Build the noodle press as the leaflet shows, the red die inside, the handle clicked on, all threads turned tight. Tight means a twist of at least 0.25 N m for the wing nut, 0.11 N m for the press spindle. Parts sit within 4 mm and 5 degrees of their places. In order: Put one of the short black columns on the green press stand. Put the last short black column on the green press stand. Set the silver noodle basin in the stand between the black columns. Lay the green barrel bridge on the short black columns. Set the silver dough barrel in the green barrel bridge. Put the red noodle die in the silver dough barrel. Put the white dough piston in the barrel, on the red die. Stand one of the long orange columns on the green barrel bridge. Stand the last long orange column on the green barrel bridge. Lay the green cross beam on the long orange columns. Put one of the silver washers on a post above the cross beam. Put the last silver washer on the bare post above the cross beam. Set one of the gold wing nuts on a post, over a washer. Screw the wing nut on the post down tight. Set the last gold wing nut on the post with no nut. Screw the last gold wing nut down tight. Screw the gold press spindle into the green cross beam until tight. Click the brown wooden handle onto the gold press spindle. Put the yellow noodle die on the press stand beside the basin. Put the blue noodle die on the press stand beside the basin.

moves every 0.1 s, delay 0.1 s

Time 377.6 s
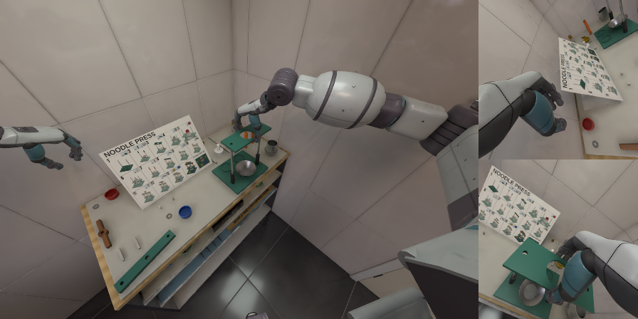C545 R509603392500600501430499572084t521507653i534611655m509611655e632556325 L350599350482598510455500411031t522468653i534417654m509416655e331553211 E485546

R500505500
R500505499
hold
hold
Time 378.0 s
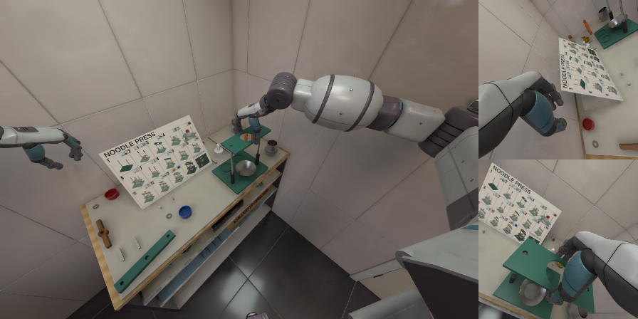C545 R509606392500600501430499572084t521507653i534611655m509611655e632557324 L350599350482598510455500411031t522468653i534417654m509416655e331553211 E485546

R500498500
hold
R500499500
R500503499
R499508499
R499510500
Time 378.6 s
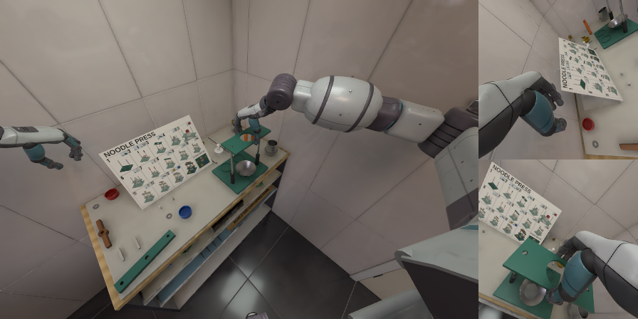C545 R509607392500600501430499572084t521507653i534611655m509611655e632557324 L350599350482598510455500411031t522468653i534417654m509416655e331553211 E485546

R500508500
R500506500
R500505499
R500503499
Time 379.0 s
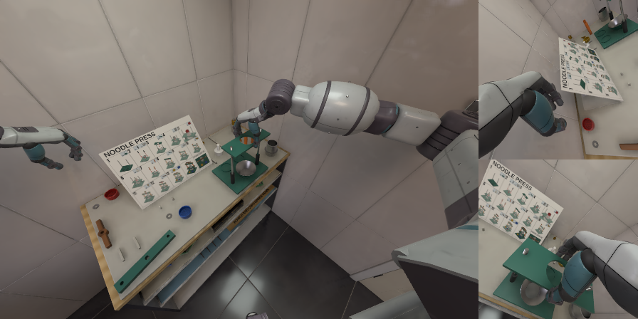C545 R509611392500600501430499572084t521507653i534611655m509611655e632559324 L350599350482598510455500411031t522468653i534417654m509416655e331553211 E485546

hold
hold
R500508500e500500500
R500518500e500504500
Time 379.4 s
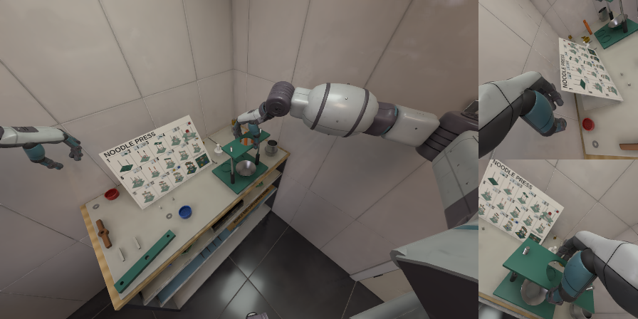C545 R509613392500600501430499572084t521507653i534611655m509611655e632559324 L350599350482598510455500411031t522468653i534417654m509416655e331553211 E485546

R500529500e499509499
R500534500e499513499
R500536500e498513498
R500538499e498515498
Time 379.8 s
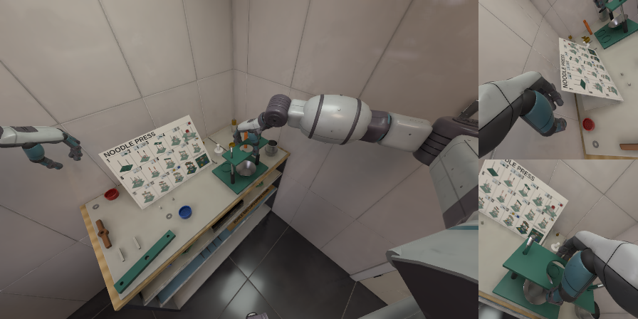C545 R509626392500600500430500572084t521507653i534611655m509611655e631564324 L350599350482598510455500411031t522468653i534417654m509416655e331553211 E485546

R500536499e497514498
R500536499e497514499
R500532500e497513499
R500526500e498511499
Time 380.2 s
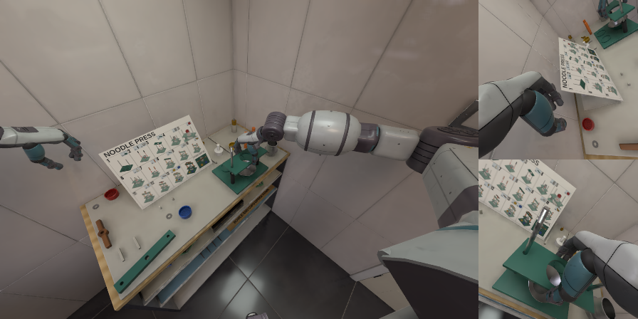C545 R509642392500600500430500572084t521507653i534611655m509611655e630569323 L350599350482598510455500411031t522468653i534417654m509416655e331553211 E485546

R500517500e498507499
R501512499i498483500m501485498
R500504499
hold
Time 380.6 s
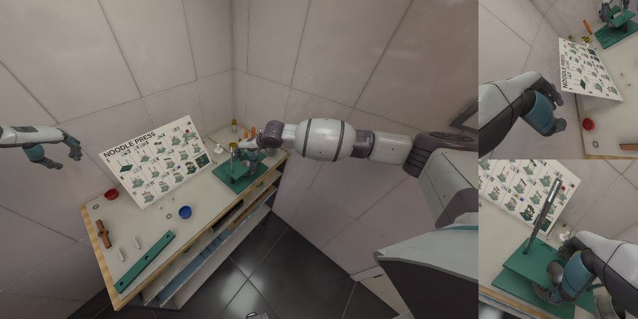C545 R509647392499600501430499572084t521507653i533611655m509611654e629572323 L350599350481598510455500411031t522468653i534417654m509416655e331553211 E485546

hold
R500499500
R500500500t501525498i499487500m500489499
R500501500t500508500i500496500m500496500
Rt500499500i500501500m500501500
hold
Ri500501500m500501500
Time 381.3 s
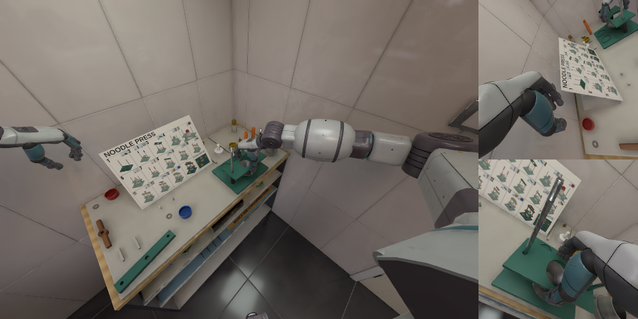C545 R509648392499600501430499572088t521504653i533613655m509613654e629572323 L350599350482598510455500411031t522468653i534417654m509416655e331553211 E485546

R500499500t500500501i500501500m500501500
R500497500t500498500i500503500m500503500
R500489500t500493500i500507500m500507500
R500480500t500491499i500508500m500507500
R501470501t500494500i500504500m500504500
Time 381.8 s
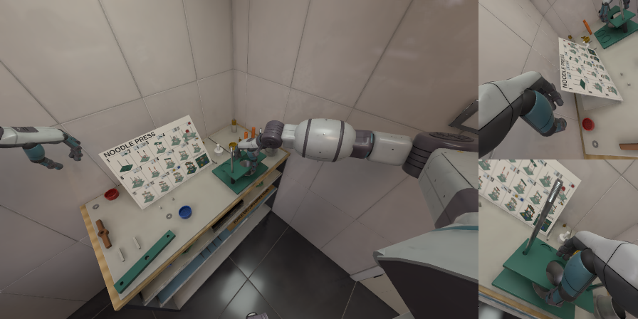C545 R509645392499600501430499572098t521500654i533618655m510618655e630571323 L350599350482598510455500411031t522468653i534417654m509416655e331553211 E485546

R504466504500501500500
R513462512500503500500
R523461521500505500500e510479497
R533467529499507500500e512480495
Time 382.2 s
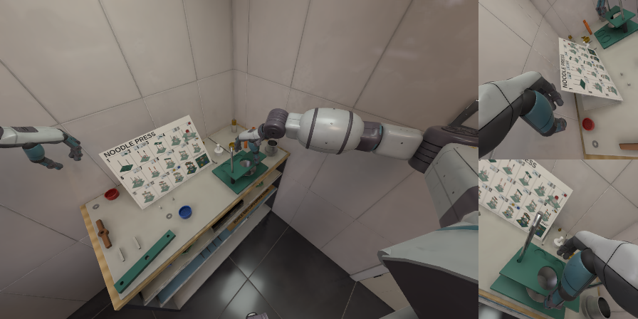C545 R512631395499600501432499573104t521496654i533621655m510620655e633564322 L350599350482598510455500411031t522468653i534417654m509416655e331553211 E485546

R539477533499509500500e511485493
R542490536499510500500e510492492
R542499537500510500500e508495493
R541511537500511500500e505500496
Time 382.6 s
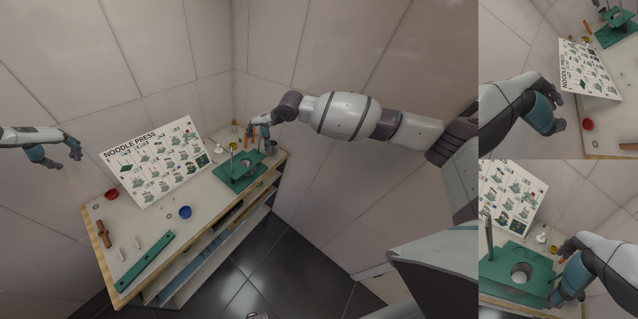C545 R528623409499600500442500581104t521496654i533621655m510620655e637560320 L350599350481598510455501411031t522468653i534417654m509416655e331553211 E485546

R539518538500511500500
R536523539501511500500
R534526538501512499500
R532527535501511499500
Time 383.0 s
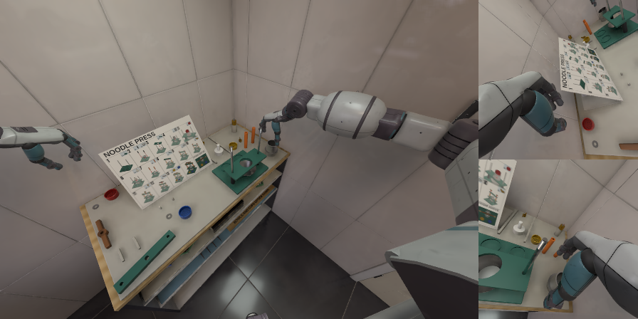C545 R544630424499600500455500589104t521496654i533621655m510620655e636562319 L350599350481598510455500411031t522468653i534417654m509416655e331553210 E485546

R529526533501510499500
R523521526501508499500
R515515518501506499500
R508507509e497500502
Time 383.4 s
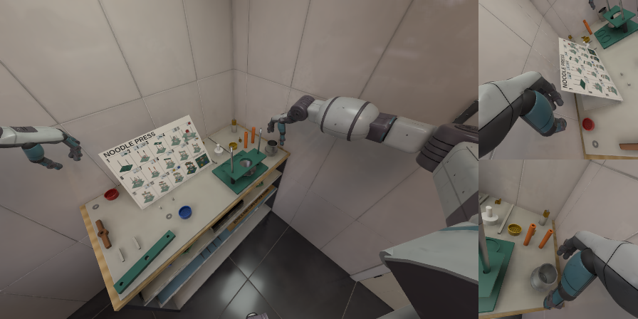C545 R554640435500600499467500594104t521496654i533621655m510620655e633566321 L350599350481598510455500411031t522468653i534417654m509416655e331553210 E485546

hold
hold
hold
hold
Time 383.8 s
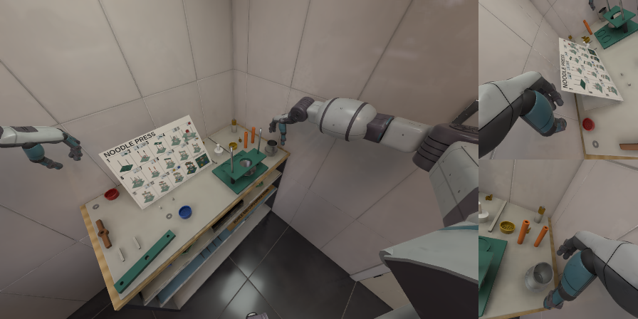C545 R556641437500600500468500595104t521496654i533621655m510620655e633566322 L350599350482598510455500411031t522468653i534417654m509416655e331553211 E485546

hold
R496505500t500502500i500497500m499497500
R492510498t500506500i500493500m499493500
R489514497t500509500i500490500m500490500
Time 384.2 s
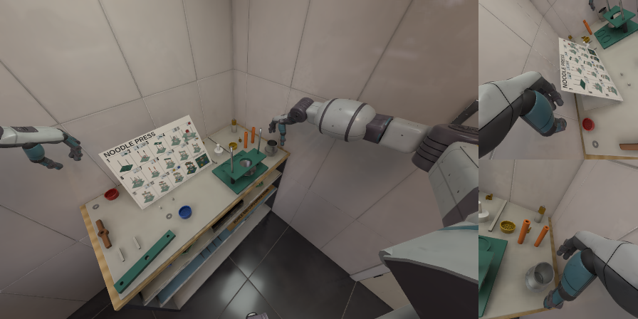C545 R554643437500600500468500595099t521498654i533617655m509617655e632567323 L350599350481598510455500411031t522468653i534417654m509416655e331553211 E485546

R489514498t500508500i500495500m500495500
R491514499t500503500i500496500m500496500
R494514499t500499500i501500500m500499500
R496514499t500506500i500495500m500495500
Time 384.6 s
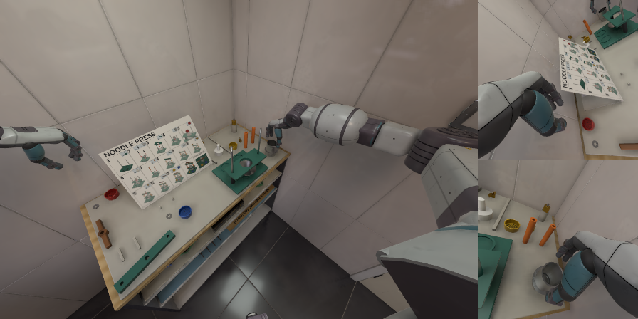C545 R551649436500600500469500595086t521505654i534611655m509611655e630569323 L350599350482598510455500411031t522468653i534417654m509416655e331553211 E485546

R497515499t500499500i500499500m500499500
R499515499t500500499i500499500m500499500
R500513500t500499500i500501500m500501500
R500508500t500501500
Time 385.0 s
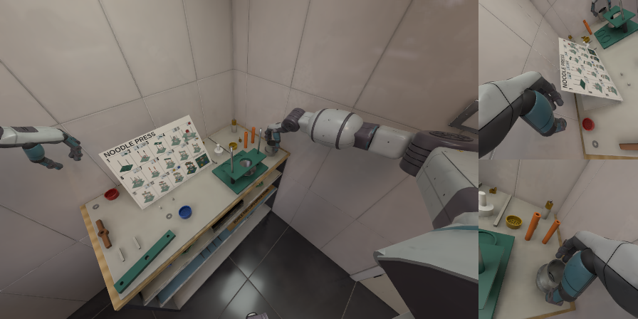C545 R550654436500600500468500595083t521506653i534609655m509609655e628572324 L350599350481598510455500411031t522468653i534417654m509416655e331553211 E485546

Rt500501500
hold
hold
Rt500502500i500497500m500496500
Rt500505500i500495500m500495500
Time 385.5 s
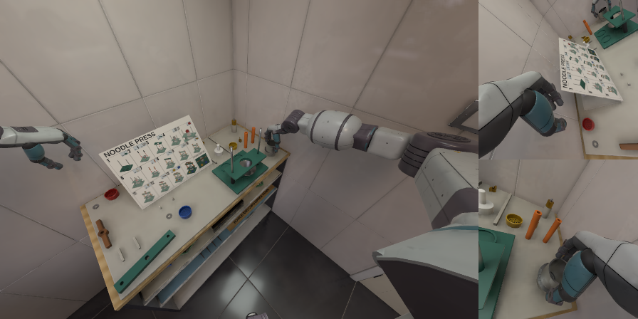C545 R550655436500600500468500595081t522507653i534609655m509608655e628572324 L350599350482598510455500411031t522468653i534417654m509416655e331553211 E485546

Ri500495500m500495500
Rt500504500i500495500m500495500
Rt500504500i500495500m500495500
Rt500504500i500495500m500495500
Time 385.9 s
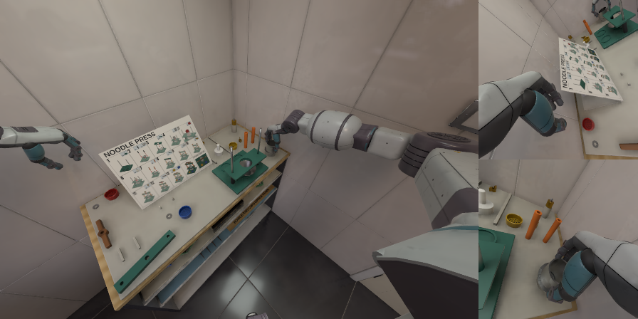C545 R550655436500600500468500595069t522512653i534602655m509601655e628572324 L350599350482598510455500411031t522468653i534417654m509416655e331553211 E485546

Rt500504500i500495500m500495500
Rt500504500i500495500m500495500
Rt500504500i500495500m500495500
Rt500504500i500499500m500499500
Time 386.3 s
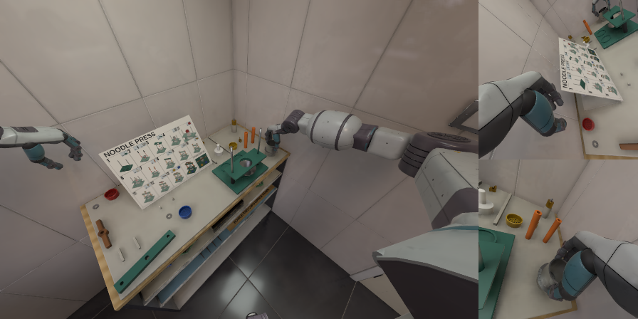C545 R550655436500600500468500595059t522517653i534596655m509596655e628572324 L350599350482598510455500411031t522468653i534417654m509416655e331553211 E485546

Rt500508500i500497500m500497499
Rt501517498i499493499m500493498
Rt501524496i499488498m500489497
Rm500489497
R500494501t501524496i499486498m500486497
R500485500e503491501
